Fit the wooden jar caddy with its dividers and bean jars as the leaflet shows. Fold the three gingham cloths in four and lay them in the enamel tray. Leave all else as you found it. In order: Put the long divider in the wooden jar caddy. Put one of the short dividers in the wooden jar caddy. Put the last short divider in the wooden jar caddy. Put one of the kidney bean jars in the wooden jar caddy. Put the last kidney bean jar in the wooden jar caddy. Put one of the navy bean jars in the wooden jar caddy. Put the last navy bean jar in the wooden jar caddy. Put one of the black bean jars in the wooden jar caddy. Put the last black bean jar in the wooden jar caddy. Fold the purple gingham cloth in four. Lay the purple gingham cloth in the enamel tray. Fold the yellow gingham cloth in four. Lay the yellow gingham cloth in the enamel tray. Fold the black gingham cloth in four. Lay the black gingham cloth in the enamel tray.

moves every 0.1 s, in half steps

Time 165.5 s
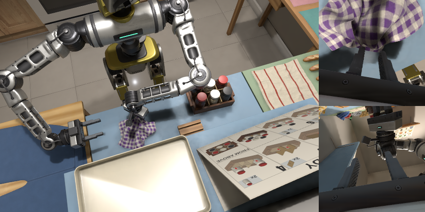C567 R428712315596500528472500596051e344671351 L463751339499600500413499549028e532682356

Le498500500
L500498500500500500500
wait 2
L500500498
L500504498
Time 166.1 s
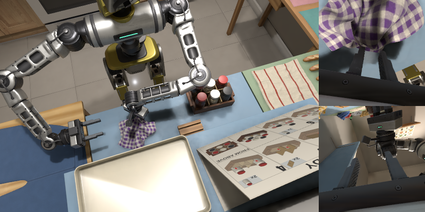C567 R428712316596500528472500596051e344671351 L463751339500600500413499549028e532682355

L500508498
L500512498
L501512496
L500510498
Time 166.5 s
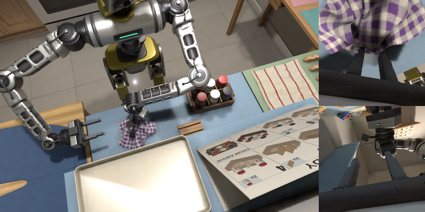C567 R428712316596500528472500596051e344671351 L463753339500600500413500549028e532683356

L500510498
L500512500
L500512500
L500510500
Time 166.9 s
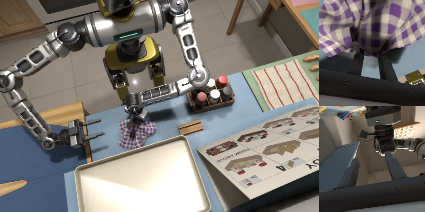C567 R428712316596500528472500596051e344671351 L463755339499600500413499549028e531684356

L500510500
L500510500
L500512500
L500500500
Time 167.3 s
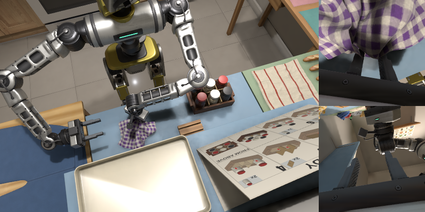C567 R428712316596500528472500596051e344671351 L463757339500600500413500549028e531685356

hold
hold
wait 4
L500502500
hold
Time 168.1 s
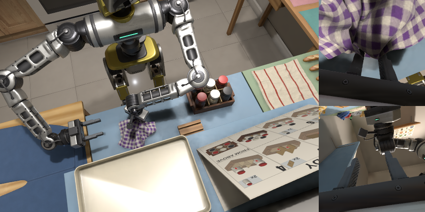C567 R428712316596500528472500596051e344671351 L463757338500600500413500549028e531685356

L500504500500500498500
L500504500500500498496
L500502500500500500500
hold
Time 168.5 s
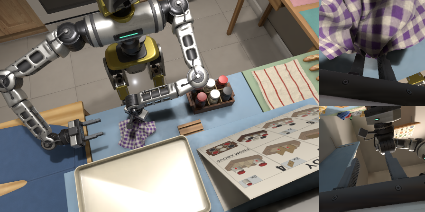C567 R428712316596500528472500596051e344671351 L463757338500600500413500549024e531685356

L500504502
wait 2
L500504500500500500496
hold
L500504502502500500497
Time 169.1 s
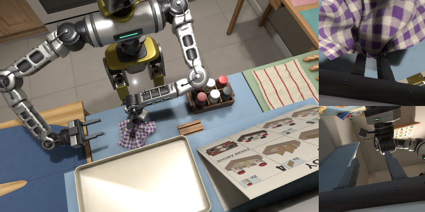C567 R428712316596500528472500596051e344671351 L463757338501600499413501549021e531685356

hold
L500504502502500500497
hold
L500504502500500500496
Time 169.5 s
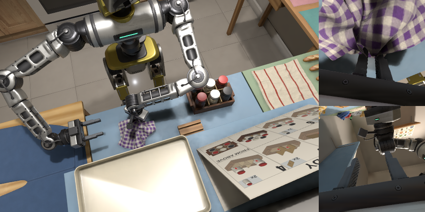C567 R428712316596500528472500596051e344671351 L463757338501600500413501549016e531685356

hold
L500502502502500500497
hold
L500504502502500500497
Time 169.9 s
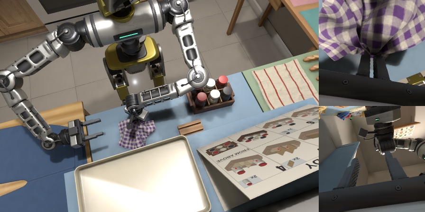C567 R428712316596500528472500596051e344671351 L463757338501600500413501549008e531685356

hold
hold
hold
hold
L500506502
hold
L500504502
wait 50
R502502498497498503500 L500492502500500500507
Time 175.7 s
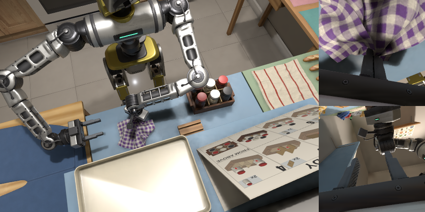C567 R428712316596500528472500596051e344671351 L463757338500600500413500549000e531685356

R505506497494496509500 L500480502500500500514
R507510495488494516500 L500464500
R510512494485492521500 L502450498500500502507
R511514494482490525500 L511446498497502503500
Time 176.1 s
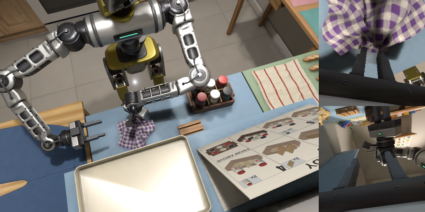C567 R430714315594513532468505594051e345670350 L463749339500600500413500549021e532682356

R512516492481490529500 L517450498497506505500
R512516492481490529500 L515464497494512511500
R510516492479490528500 L509476496488514516505
R510516490479490528500 L507482495486516517500
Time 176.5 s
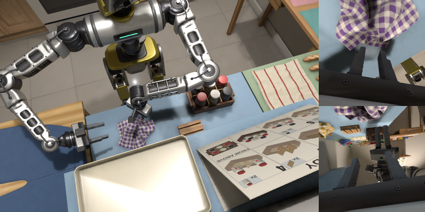C567 R432718313586538535459510590051e347667347 L466741338492599494417496556026e541678358

R510514490481488529500 L509482496486516517500
R510514490481488529500 L513480495486516517500
R508516490479490528500e517476479 L515478495486516517505
R506516489479490528500 L515476497486516517500
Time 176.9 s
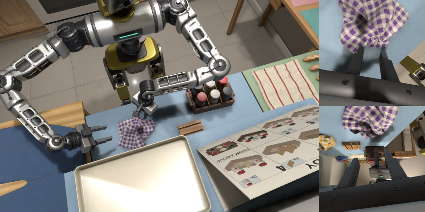C567 R434721311572560534449513585051e350663343 L469736337477596485425492566031e551677363

R508514490481490529500 L515476497486516517503
R508514490481490529500 L515476495488516516500
R507514487479488528503 L515476495488516516500
R507514487481488529500 L517476498486516517500
